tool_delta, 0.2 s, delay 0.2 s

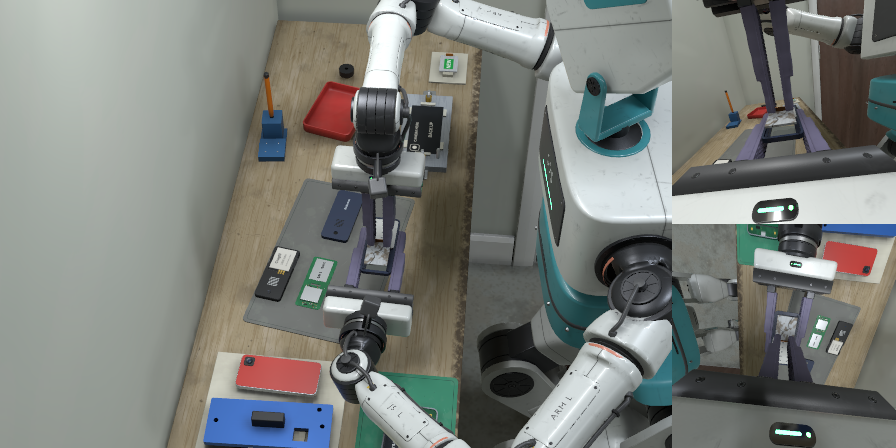R 19 1276 1102, 0 100 0, -98 0 17, 13. L 24 1315 1128, 18 0 98, 98 0 -18, 47. Base. Camera 1428, -3 75 66, 100 4 0

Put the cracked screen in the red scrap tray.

R500499489500500500497 L500500500500500500490 B500500500
